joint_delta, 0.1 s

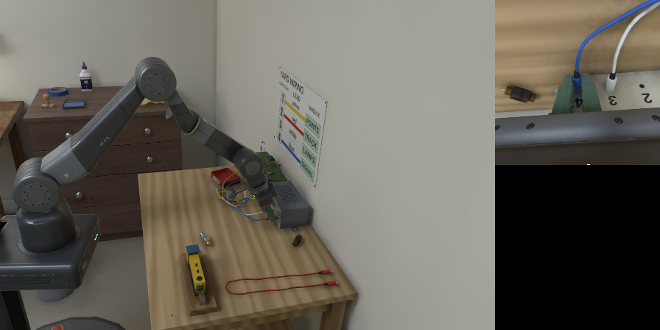R joints -15 57 71 -4 29 7, 732 107 39, 38 7 -92, -20 98 -1, 10. Torso joints 464. Base. Camera 533 -1015 815, 9 88 -46, 100 -8 4

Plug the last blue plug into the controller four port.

R501508481506506494490 B500500500
